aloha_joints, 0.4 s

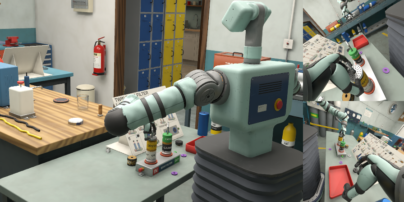R joints 26 68 -18 104 138 -93 3, 380 -272 229, -37 21 -91, 50 87 0, 36, tips 13 6 94, 13 73 95, 5 37 62. L joints 25 68 -36 120 108 -65 2, 340 196 148, -23 -12 -96, -48 88 0, 25, tips 13 -14 91, 14 -64 92, 5 -38 53. Torso joints 324. Base. Camera -837 1138 722, 76 -60 -26, -61 -79 4
[0.429, 1.186, -0.632, 2.098, 1.889, -1.140, 0.031, 0.30, 0.013, -0.014, 0.091, 0.014, -0.064, 0.092, 0.005, -0.038, 0.053, 0.453, 1.188, -0.321, 1.817, 2.416, -1.620, 0.052, 0.45, 0.013, 0.006, 0.094, 0.013, 0.073, 0.095, 0.005, 0.037, 0.062, 0.324, 0.000, 0.000, 0.000]

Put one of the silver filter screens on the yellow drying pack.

[0.418, 1.172, -0.641, 2.086, 1.867, -1.132, 0.018, 0.11, 0.013, -0.018, 0.090, 0.014, -0.059, 0.090, 0.005, -0.038, 0.053, 0.452, 1.188, -0.321, 1.817, 2.416, -1.620, 0.052, 0.45, 0.013, 0.006, 0.095, 0.013, 0.073, 0.094, 0.005, 0.037, 0.061, 0.324, 0.000, 0.000, 0.000]
